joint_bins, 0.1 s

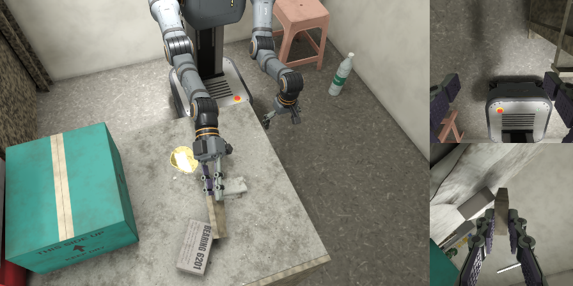R joints 78 2 28 -16 -35 58, 901 -279 844, 93 -19 -32, 36 69 63, 17. L joints 45 -16 70 -13 -115 6, 596 97 598, 0 0 -100, 0 -100 0, 106. Torso joints 378. Camera 1212 -388 1590, -52 18 -84, 32 95 1

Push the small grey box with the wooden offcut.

128 128 128 128 128 128 0 128 128 128 128 128 128 255 128
